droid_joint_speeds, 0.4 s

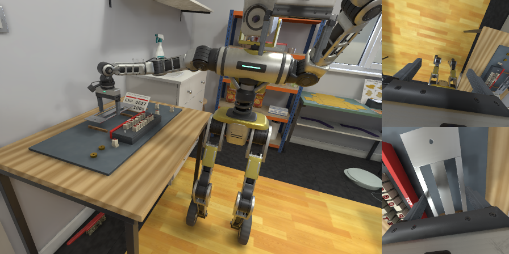R joints -49 62 56 86 -108 92 -27, 211 -641 83, 0 0 -100, 0 -100 0, 92. L joints 141 11 -121 63 141 -101 42, 458 83 464, 0 0 -100, 0 -100 0, 110. Torso joints 405. Base. Camera 1000 20 491, -87 -24 -43, -31 95 9

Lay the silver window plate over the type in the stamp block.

[-0.06, -0.21, 0.07, 0.79, -0.04, 0.22, 0.56, 0.23, 0.00, 0.00, 0.00, 0.00, 0.00, 0.00, 0.00, 0.00, 0.000, 0.000, 0.000, 0.000]
